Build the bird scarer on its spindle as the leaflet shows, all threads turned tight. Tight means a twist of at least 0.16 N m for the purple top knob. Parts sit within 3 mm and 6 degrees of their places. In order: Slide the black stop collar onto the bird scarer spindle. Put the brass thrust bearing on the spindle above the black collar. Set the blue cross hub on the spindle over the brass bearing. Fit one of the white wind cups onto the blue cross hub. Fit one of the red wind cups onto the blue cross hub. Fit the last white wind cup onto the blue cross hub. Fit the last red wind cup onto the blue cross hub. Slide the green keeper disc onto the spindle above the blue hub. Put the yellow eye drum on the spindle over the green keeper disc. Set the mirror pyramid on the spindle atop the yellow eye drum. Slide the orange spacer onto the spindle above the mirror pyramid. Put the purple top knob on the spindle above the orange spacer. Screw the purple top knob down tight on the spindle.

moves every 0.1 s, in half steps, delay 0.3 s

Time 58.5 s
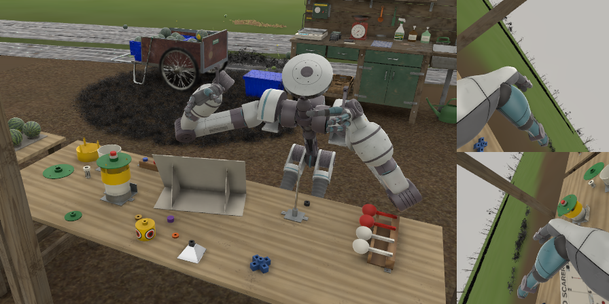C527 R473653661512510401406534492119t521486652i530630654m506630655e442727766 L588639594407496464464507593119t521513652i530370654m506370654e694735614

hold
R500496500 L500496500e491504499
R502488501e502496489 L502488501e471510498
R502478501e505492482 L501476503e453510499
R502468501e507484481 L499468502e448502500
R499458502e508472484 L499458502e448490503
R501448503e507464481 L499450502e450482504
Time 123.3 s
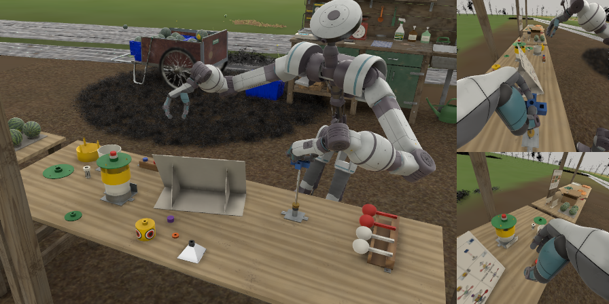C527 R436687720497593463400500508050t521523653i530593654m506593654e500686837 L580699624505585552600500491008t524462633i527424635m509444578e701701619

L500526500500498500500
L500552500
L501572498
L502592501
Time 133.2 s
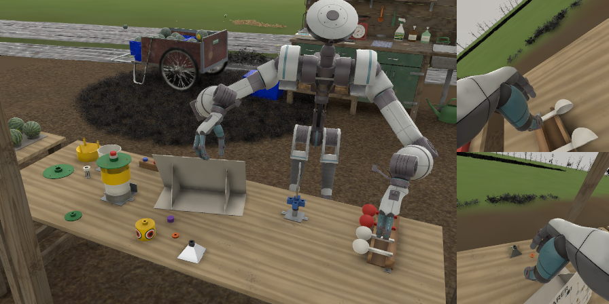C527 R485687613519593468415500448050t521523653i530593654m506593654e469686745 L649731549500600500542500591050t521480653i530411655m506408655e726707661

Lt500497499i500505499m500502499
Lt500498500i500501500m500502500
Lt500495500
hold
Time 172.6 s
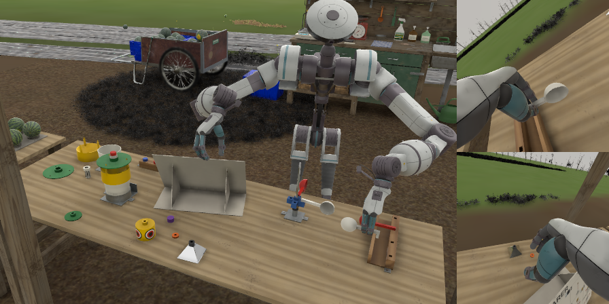C527 R485687613519593468414500448050t521523653i530593654m506593654e469686745 L636739562500600500541500591006t521454653i529428655m506427654e738689657

L365498497e390508468
L367490513e397504475
L375482537e412504482
L384474559e427506489
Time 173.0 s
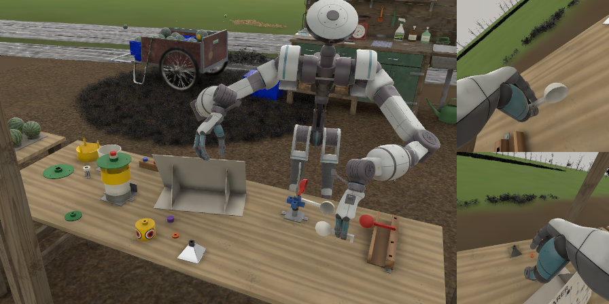C527 R486687613519593468414500448050t521523653i530593654m506593654e469686745 L609741557501600501541499591006t521454653i529428655m506427654e714692647

L402466580498500499500e447506495
L418462595e461506499
L436462609e475508503
L449462617e483508504
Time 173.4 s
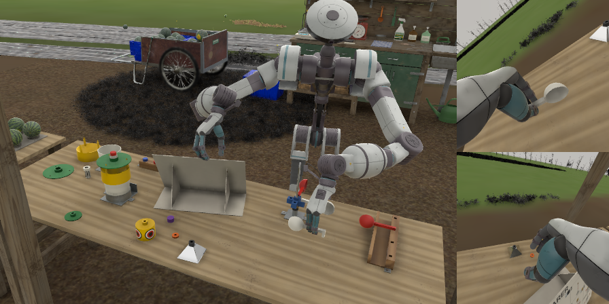C527 R485687613519593468414500448050t521523653i530593654m506593654e469686745 L583737563501600500541499591006t521454653i529428655m506427654e695693643

L461464625500502500500e490512505
L471470628e491514506
L481476630501500498500e492518509
L488482632e489520510
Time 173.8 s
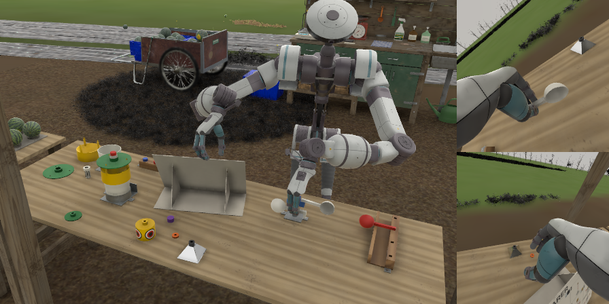C527 R485687613519593468415500448050t521523653i530593654m506593654e469686745 L569729584501600499541500591006t521454653i529428655m506427654e689694643

L495498632e490526515
L497518624e493532519
L500544590
L500562552
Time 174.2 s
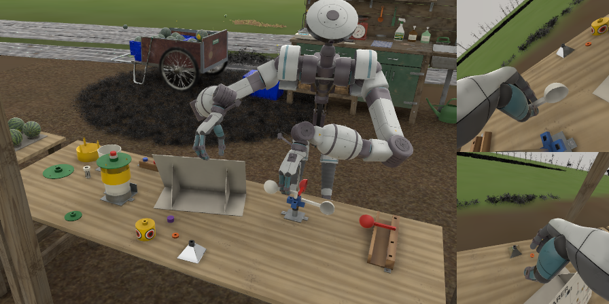C527 R485687613519593468415500448050t521523653i530593654m506593654e469686745 L564724611501600498541501591006t521454653i529428655m506427654e687698645

L502560520
L501542506
L500520500
hold
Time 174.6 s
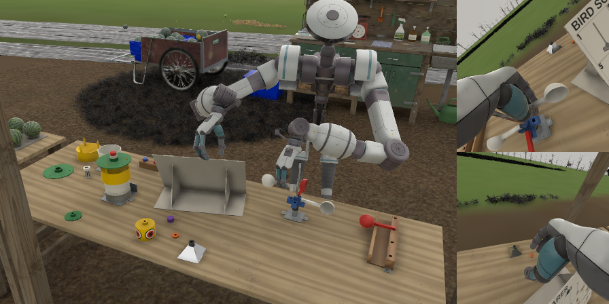C527 R485687613519593468415500448050t521523653i530593654m506593654e469686745 L564731630501600498541501591006t521454653i529428655m506427654e687705649

hold
hold
hold
L502504501498500503500
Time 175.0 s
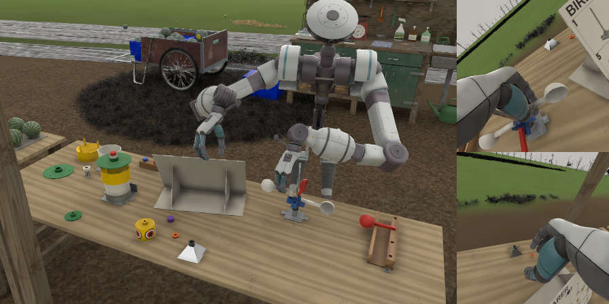C527 R485687613519593468415500448050t521523653i530593654m506593654e469686745 L564737630502600499541500591006t521454653i529428655m506427654e687707651

L503508502497498508500
L504510505496498510500
L505506503496496510500t504473489m500509495
L503504502497498505500
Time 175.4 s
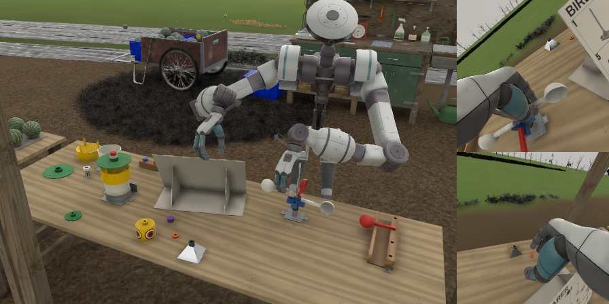C527 R485687613519593468415500448050t521523653i530593654m506593654e469686745 L564737631500600498541502591006t521454653i529428655m506427654e688708651

hold
hold
hold
L498500499501500503500
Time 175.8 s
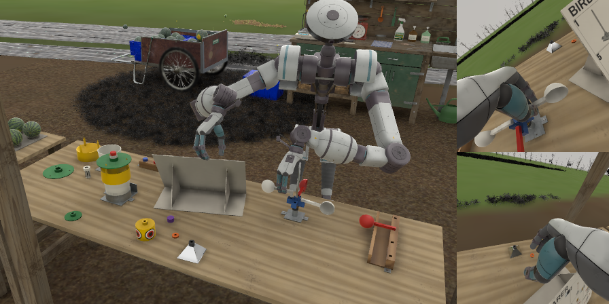C527 R485687613519593468415500448050t521523653i530593654m506593654e469686745 L565738631495600496539506592006t521454653i528428655m506428653e691710653

L498502499502502504500
L498504499502502504500
hold
L500504500501500503500
L500504500e504496498
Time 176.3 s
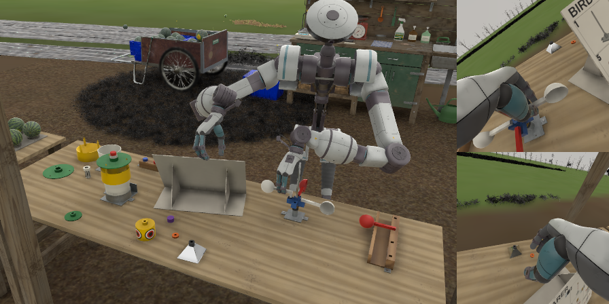C527 R485687613519593468415500448050t521523653i530593654m506593654e469686745 L564739631494600497540506592006t521454653i528428655m506428653e692711654

L500504500
L499502497
L500506500
L500506500
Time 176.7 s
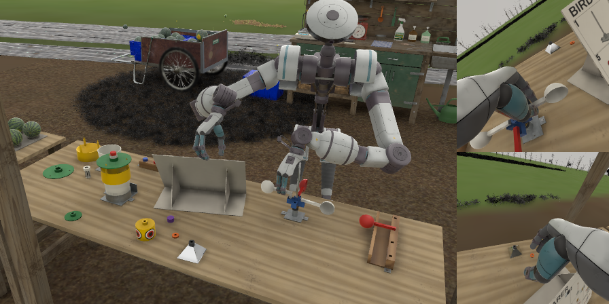C527 R485687613519593468415500448050t521523653i530593654m506593654e469686745 L564740631492600497540505592006t521454653i528428655m506428653e693711654

L500508500
L500510500
L500512500
L500512500
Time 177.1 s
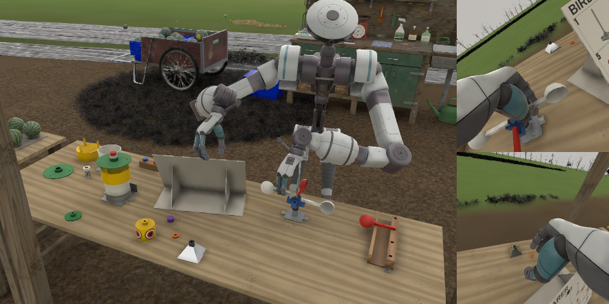C527 R485687613519593468415500448050t521523653i530593654m506593654e469686745 L564741631492600497540506591006t521454653i528428655m506428653e693711654

L500510500
L500510500
L498508499
hold
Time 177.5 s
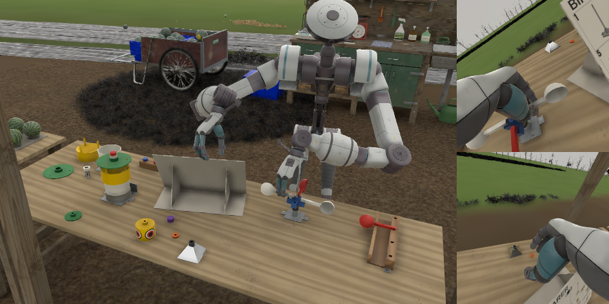C527 R485687613519593468415500448050t521523653i530593654m506593654e469686745 L564743631492600497540506591006t521454653i528428655m506428653e693712655

hold
hold
L502500504500504500500
L503500507500510500500
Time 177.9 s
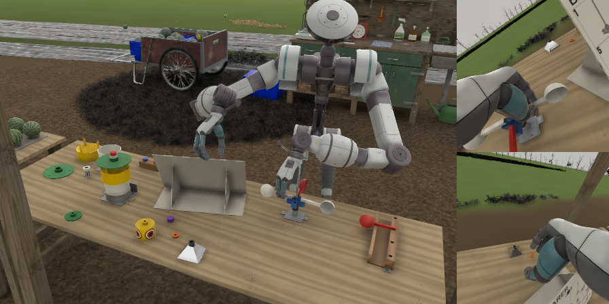C527 R485687613519593468415500448050t521523653i530593654m506593654e469686745 L564744631492600497540506591006t521454653i528428655m506428653e693712655

L505500510500518500500
L510500514500526500500
L513500517500534500500e544476490
L515498517502538501500
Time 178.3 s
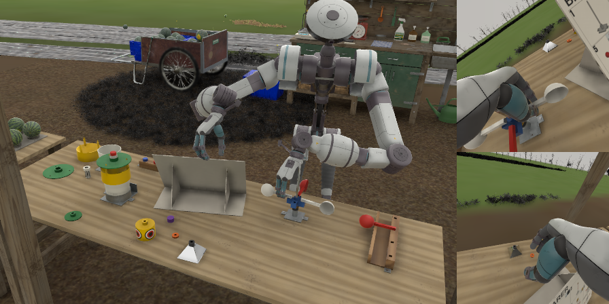C527 R485687613519593468415500448050t521523653i530593654m506593654e469686745 L564744632492600498544506590006t521454653i528428655m506428653e694712655

L516498515502540501500m500508497
L518500516502540501500
L519500515502540501500
L520500513502540501500
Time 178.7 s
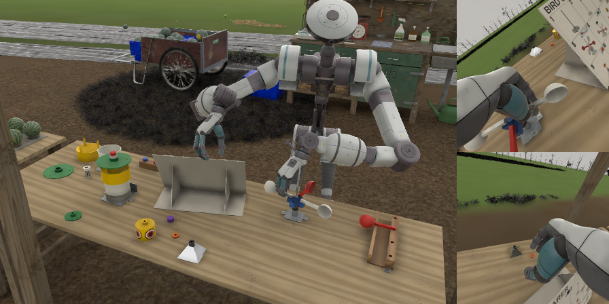C527 R485687613519593468415500448050t521523653i530593654m506593654e469686745 L567744635492600499564506576006t521454653i528428655m505427653e702708653

L521500511502540501500e542460489
L522500509502540501500e539458487
L523498508502540501500e535458486
L523502508502540501500e531462489
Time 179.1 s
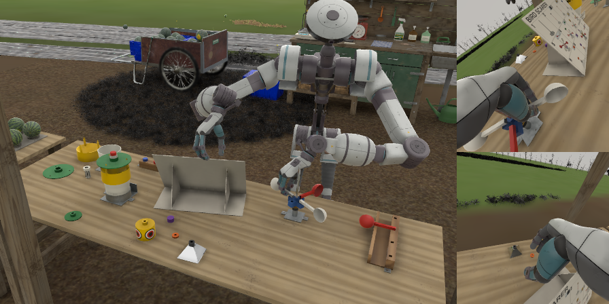C527 R485687613519593468415500448050t521523653i530593654m506593654e469686745 L571745638493600501583505555006t521454653i528428655m505427654e711702652

L523498505502540501500
L525498502502540501500
L525500502502538501500
L524500499502538501500
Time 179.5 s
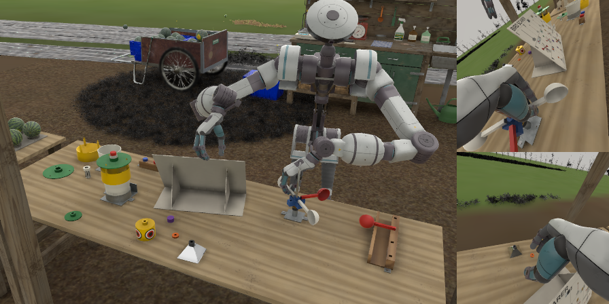C527 R485687613519593468415500448050t521523653i530593654m506593654e469686745 L575744640493600503595506529006t521454653i528428655m505427654e718694650

L524500496503540499500
L525500494501540498500
L523500493500540500500
L523500493500540500500t503474490
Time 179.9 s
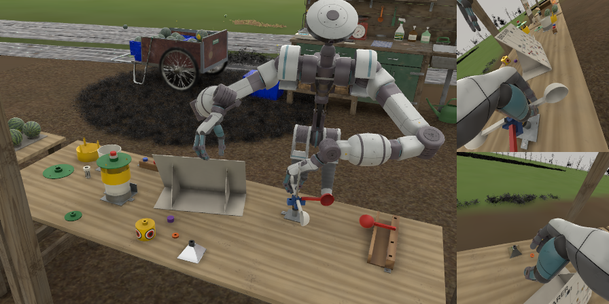C527 R485687613519593468415500448050t521523653i530593654m506593654e469686745 L580744641494600505600506502006t521454653i528428655m505427654e722687648

L520500491503538499500
L517500492503532499500
L513500491501524498500
L509500494500516500500e493492493
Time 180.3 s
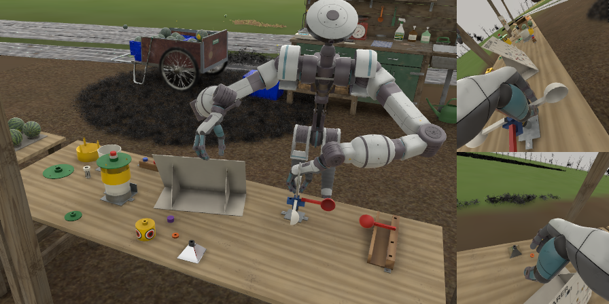C527 R485687613519593468415500448050t521523653i530593654m506593654e469686745 L585744640496600506596506474006t521454653i528428655m505427654e722684646

Le494492494
hold
hold
Lt501486496i501510497m501504498
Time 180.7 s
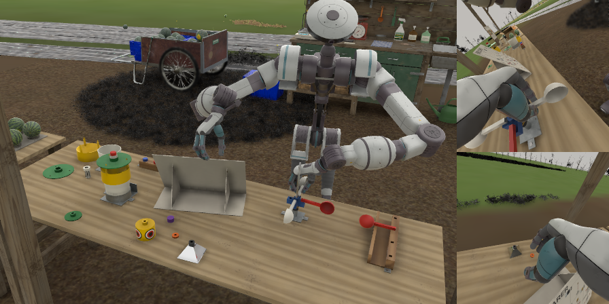C527 R485687613519593468415500448050t521523653i530593654m506593654e469686745 L588744639497600508591506460006t521454653i528428655m505427654e720684645

Lt499500500i500501500m500501500
Lt500501500i500499500m500499500
hold
Lt500500499i500499499m500499499
Lm500499500
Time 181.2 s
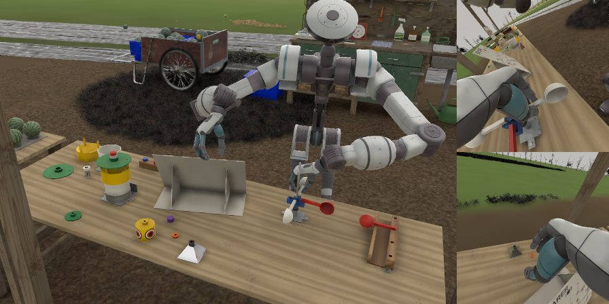C527 R485687613519593468415500448050t521523653i530593654m506593654e469686745 L588744639497600508591506459008t521455653i529428655m505427654e720683645

Lt500504500i499495500m500495500
Lt500509500i500492500m500492500
Li501494500m501494500
Lt501504500m501498500
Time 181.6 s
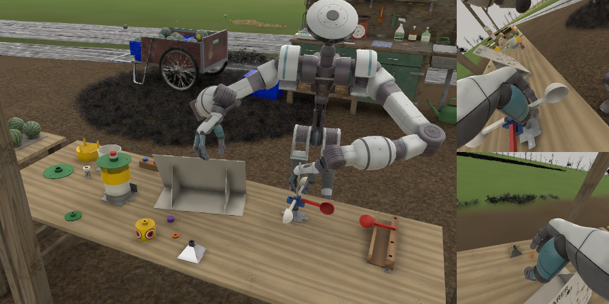C527 R485687613519593468415500448050t521523653i530593654m506593654e469686745 L588744639497600508591506460011t521457653i529426654m505425654e720683645

Li501500500
hold
L500494500
L501482498
L502462497498498499500
